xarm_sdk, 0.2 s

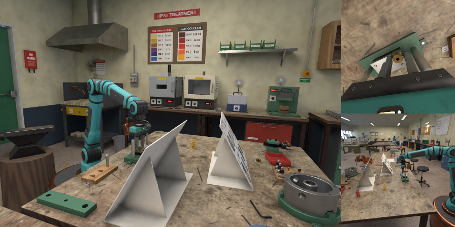R 713 -278 73, 1 0 -100, -18 -98 0, 34. Base. Camera 1287 -1185 445, -39 91 -17, 92 39 2
arm.set_servo_cartesian([713.4, -278.2, 73.2, -179.9, -0.3, -10.6])
arm.set_gripper_position(264)
base.move(0.0, 0.0, 0.0)

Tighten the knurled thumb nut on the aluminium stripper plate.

arm.set_servo_cartesian([712.8, -278.4, 73.6, -179.8, -0.2, -10.6])
arm.set_gripper_position(301)
